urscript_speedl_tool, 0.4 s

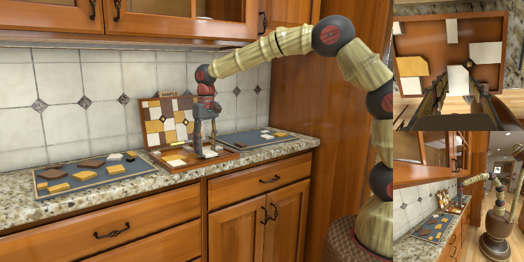R 31 301 967, -1 100 0, 86 1 52, 54. Base. Camera 351, 0 23 97, 100 2 0

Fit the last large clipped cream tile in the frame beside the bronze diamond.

speedl(in_tool([-0.003, 0.006, 0.025, 0.00, 0.00, 0.00]), a=5)
rq_move(160)
set_base([0.000, 0.000, 0.000])
